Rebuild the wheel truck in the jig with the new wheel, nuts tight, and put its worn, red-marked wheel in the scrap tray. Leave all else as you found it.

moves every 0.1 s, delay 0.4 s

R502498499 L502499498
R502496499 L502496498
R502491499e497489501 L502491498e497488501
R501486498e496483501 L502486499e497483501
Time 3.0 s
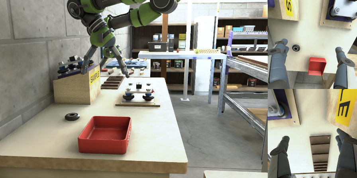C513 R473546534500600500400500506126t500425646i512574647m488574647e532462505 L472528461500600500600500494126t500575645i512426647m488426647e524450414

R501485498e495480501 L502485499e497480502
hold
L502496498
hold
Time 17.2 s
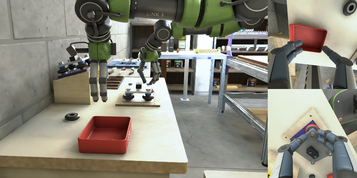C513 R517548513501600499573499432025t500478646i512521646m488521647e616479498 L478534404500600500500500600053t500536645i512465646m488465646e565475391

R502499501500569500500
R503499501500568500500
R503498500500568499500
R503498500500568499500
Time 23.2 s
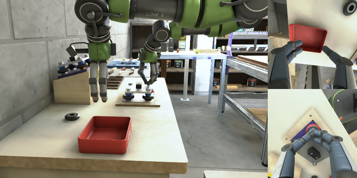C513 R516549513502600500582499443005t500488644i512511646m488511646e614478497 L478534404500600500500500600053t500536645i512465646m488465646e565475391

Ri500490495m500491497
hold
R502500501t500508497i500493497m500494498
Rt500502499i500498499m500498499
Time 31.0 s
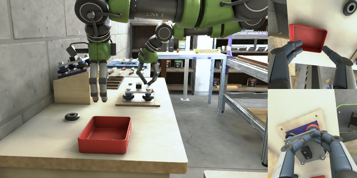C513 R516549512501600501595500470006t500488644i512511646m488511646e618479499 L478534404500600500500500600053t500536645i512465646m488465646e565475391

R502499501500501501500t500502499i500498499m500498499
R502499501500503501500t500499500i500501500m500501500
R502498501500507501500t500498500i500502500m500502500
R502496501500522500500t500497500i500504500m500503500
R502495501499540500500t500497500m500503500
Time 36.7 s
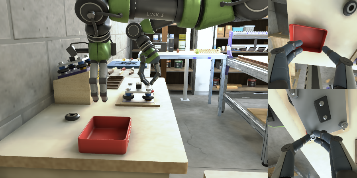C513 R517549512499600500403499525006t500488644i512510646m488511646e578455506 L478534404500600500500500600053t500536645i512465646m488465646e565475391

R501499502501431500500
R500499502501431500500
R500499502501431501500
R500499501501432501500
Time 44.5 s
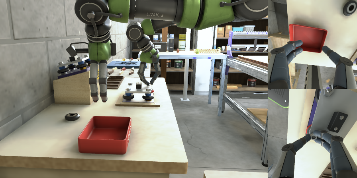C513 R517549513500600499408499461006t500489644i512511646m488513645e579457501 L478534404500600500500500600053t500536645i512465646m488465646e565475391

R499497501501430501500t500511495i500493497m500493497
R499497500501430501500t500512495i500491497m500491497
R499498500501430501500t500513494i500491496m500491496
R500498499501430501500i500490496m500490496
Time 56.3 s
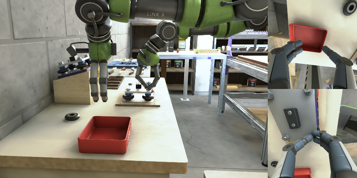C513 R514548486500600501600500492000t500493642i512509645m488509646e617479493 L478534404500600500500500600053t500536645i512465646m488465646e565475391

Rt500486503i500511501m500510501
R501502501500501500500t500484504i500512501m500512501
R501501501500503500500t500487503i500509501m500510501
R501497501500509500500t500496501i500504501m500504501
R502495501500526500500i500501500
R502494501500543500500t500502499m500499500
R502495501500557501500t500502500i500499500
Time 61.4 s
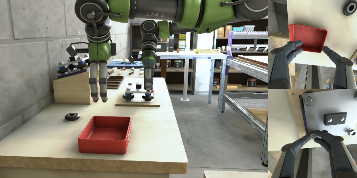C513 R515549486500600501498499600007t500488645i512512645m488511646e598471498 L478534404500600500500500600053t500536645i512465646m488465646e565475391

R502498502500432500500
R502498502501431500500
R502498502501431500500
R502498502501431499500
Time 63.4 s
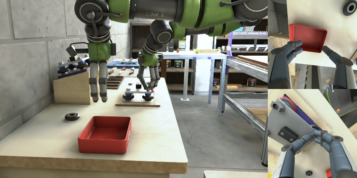C513 R514549487502600500577499436006t500488644i512512646m488511646e611477490 L478534404500600500500500600053t500536645i512465646m488465646e565475391

hold
hold
hold
Rt500508497i500494497m500493497
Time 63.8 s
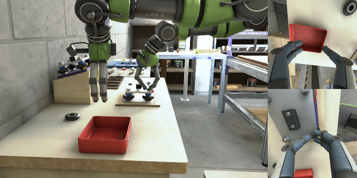C513 R514549486501600500599499489006t500488644i512512646m488511646e616479493 L478534404500600500500500600053t500536645i512465646m488465646e565475391

R501499501500501500500t500502499i500499499m500498499
R501499501500503500500t500499500i500501500m500501500
R501498501500507500500t500498500i500502500m500502500
R502496502500522500500t500497500i500503500m500503500
R502495502500539500500t500496500i500504500m500504500
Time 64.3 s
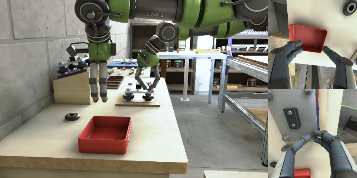C513 R514549486500600501600500492006t500488644i512512646m488511646e617479493 L478534404500600500500500600053t500536645i512465646m488465646e565475391

R501495502500555501500
R501496501500563501500
R501498501500567501500t500498500i500502500m500502500
R501498501501568501500m500502500
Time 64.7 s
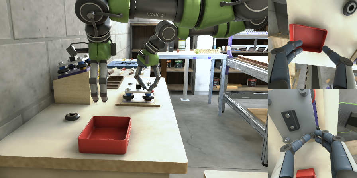C513 R514549487501600501598499478012t500485644i512514646m488514646e616479493 L478534404500600500500500600053t500536645i512465646m488465646e565475391

R501498501501568501500t500498501i500502501
R502498501501569500500
R503499501500569500500
R503499500500569500500t500499500m500501500
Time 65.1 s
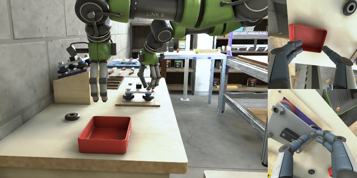C513 R515548487501600499559499419018t500482644i512517646m488517646e610476490 L478534404500600500500500600053t500536645i512465646m488465646e565475391

R503499500500568500500
R503498500500568499500
R503498500500568499500
R503498500500568499500
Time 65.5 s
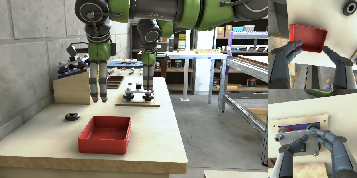C513 R515548487499600500482500402021t500480645i512519647m488518646e596469486 L478534404500600500500500600053t500536645i512465646m488465646e565475391

R503498500500568500500
R503498500500568500500
R503498500500568500500
R502498500499568500500
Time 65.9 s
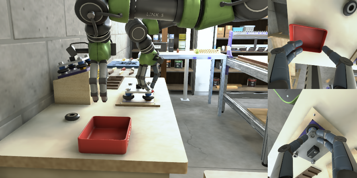C513 R515548487499600500417500444022t500480645i512519647m488519646e581458487 L478534404500600500500500600053t500536645i512465646m488465646e565475391

R502498500499569500500
R502499500499569500500
R502499499499568500500
R501499499499568500500
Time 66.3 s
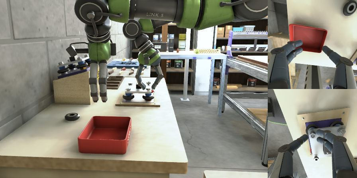C513 R515548486500600501402499520022t500480645i512519647m488519646e576453492 L478534404500600500500500600053t500536645i512465646m488465646e565475391

R501499499500568501500
R501499500500569501500
R501499500500568501500
R500499501499568501500
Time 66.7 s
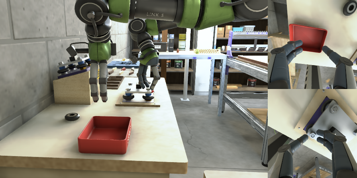C513 R515548486500600501446499584022t500480645i512519647m488519646e586463497 L478534404500600500500500600053t500536645i512465646m488465646e565475391

R500499500499552501500
R501499500499531501500
hold
hold
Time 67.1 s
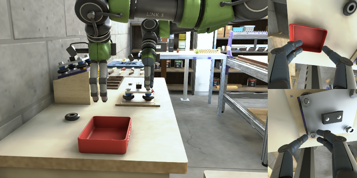C513 R514548486501600501523499597022t500480645i512519647m488519646e601473498 L478534404500600500500500600053t500536645i512465646m488465646e565475391

hold
hold
R501502500t500504500i500495500m500496500
R501505500500499500500
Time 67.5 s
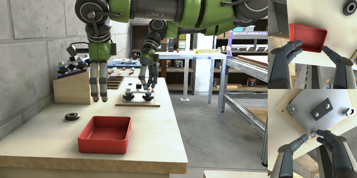C513 R514548486500600500557500582022t500480645i512519647m488519646e610476497 L478534404500600500500500600053t500536645i512465646m488465646e565475391

Rt500504500i500495500m500496500
R501502501500498500500t500504500i500495500m500496500
R502500501500498500500t500504500i500495500m500501500
R502500501500493500500t500502500i500499500m500499500
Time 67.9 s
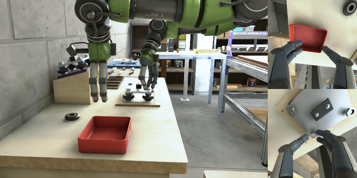C513 R514548486500600500557500582019t500481645i512517647m488518646e610476497 L478534404500600500500500600053t500536645i512465646m488465646e565475391

R502500500500475500500t500502499i500497499m500497499
R502500500500455500500t500507497i500494497m500493498
R502499500500440500500t500506497i500495497m500495498
R503499500500434500500t500507497i500495497m500495498
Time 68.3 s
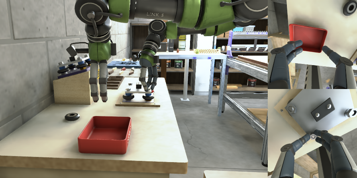C513 R514549486500600500555500583011t500486645i512513647m488516647e609476497 L478534404500600500500500600053t500536645i512465646m488465646e565475391

R503498500499432500500t500508497i500495498m500494498
R503498501499432499500t500509496i500494498m500493498
R503498501500431499500t500511495i500493497m500492497
R503498501500432499500t500512495i500492497m500491497
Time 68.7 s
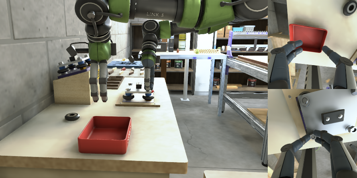C513 R515549486500600501508499600009t500487645i512511646m488514646e602473498 L478534404500600500500500600053t500536645i512465646m488465646e565475391

R503498502500432499500t500513494i500491496
R502498502500432500500m500491497
R502498503500431500500
R502498503501431500500
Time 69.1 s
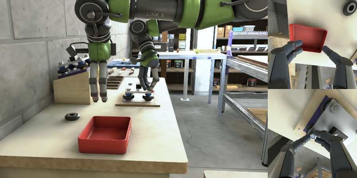C513 R515549486499600501434499575007t500487644i512510645m488513646e587463498 L478534404500600500500500600053t500536645i512465646m488465646e565475391

R501498503501431500500
R501498502501431500500
R501498502501432500500
R500498502501432500500
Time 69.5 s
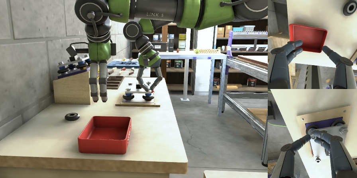C513 R515550486499600499400499505006t500488644i512510645m488512646e575452493 L478534404500600500500500600053t500536645i512465646m488465646e565475391

R500498502501432500500
R500498502501431500500
R500499501501431500500
R500499501501432500500
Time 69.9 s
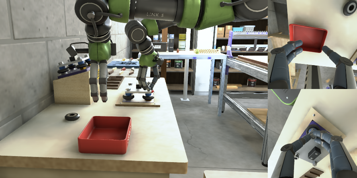C513 R515549487500600499427499432006t500488644i512510645m488512646e579456487 L478534404500600500500500600053t500536645i512465646m488465646e565475391

R500499501500432500500
R500499500500432501500
R500499500500432501500
R500499500500432501500t500512495i500491497m500491496
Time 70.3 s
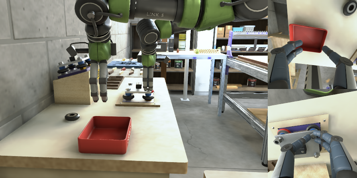C513 R515549487500600500498500400006t500488644i512510645m488512646e594468486 L478534404500600500500500600053t500536645i512465646m488465646e565475391

R501499500500434501500
R501499499500438501500
R500498500500454502500
R500499500500473502500
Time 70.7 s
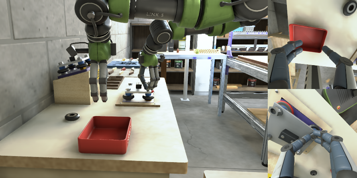C513 R514549487501600500570499429006t500488644i512510645m488512646e608476489 L478534404500600500500500600053t500536645i512465646m488465646e565475391

Rt500509496i500493497m500493497
R501499501t500507498i500494498m500494498
R501499501500500500500
hold
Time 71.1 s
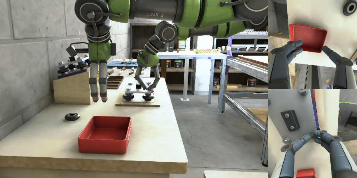C513 R514549486500600500599500487006t500488644i512510646m488512645e616479493 L478534404500600500500500600053t500536645i512465646m488465646e565475391

Rt500505498i500496499m500495498
Rt500501499i500499499m500499499
R501499501500501500500t500499500i500501500m500501500
R501498501500503500500t500497500i500502500m500502500
R502497501500509500500t500496500i500503500m500503500
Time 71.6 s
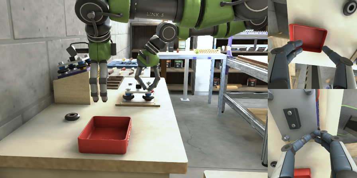C513 R514549486500600500600500492007t500488644i512511646m488513646e617479493 L478534404500600500500500600053t500536645i512465646m488465646e565475391

R502496501500525500500i500503500m500503500
R502495501500542500500i500503500
R502496501500557500500
R501497502500564500500t500499500i500503500
R501498501501568501500t500498501i500503500m500501500
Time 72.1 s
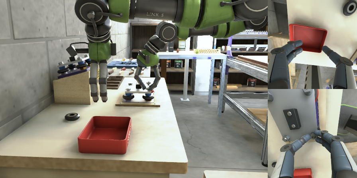C513 R514549487500600500599500488012t500485644i512513646m488516646e617479493 L478534404500600500500500600053t500536645i512465646m488465646e565475391

R501498501501568501500t500497501
R502499501501569501500
R503499501500569500500
R503499501500569500500
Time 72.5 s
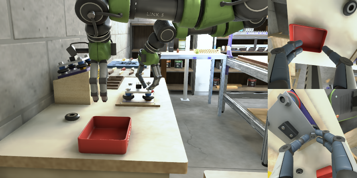C513 R515548487501600500578499437017t500483644i512516646m488518646e612477490 L478534404500600500500500600053t500536645i512465646m488465646e565475391

R503498501500568500500
R503498501500568499500
R503498500500568499500
R503498500500568499500
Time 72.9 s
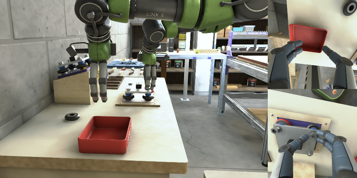C513 R515548487499600500508500400021t500480645i512519646m488518646e599471487 L478534404500600500500500600053t500536645i512465646m488465646e565475391

R503498500500568500500
R503498500500568500500
R503498500500568500500
R503498500499569500500
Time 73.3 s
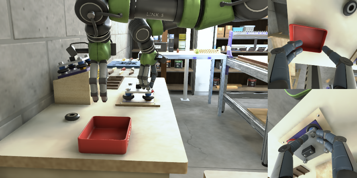C513 R515548487499600500434499424021t500480645i512519646m488518646e584460486 L478534404500600500500500600053t500536645i512465646m488465646e565475391

R502498499499569500500
R502499499499568500500
R501499499499568500500
R501499500499568500500
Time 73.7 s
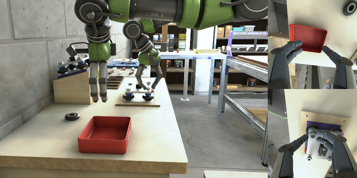C513 R515548486499600501400499494021t500480645i512519646m488518646e576453491 L478534404500600500500500600053t500536645i512465646m488465646e565475391

R501499500499568500500
R501499500499568500500
R501499500500568501500
R501499500500569501500
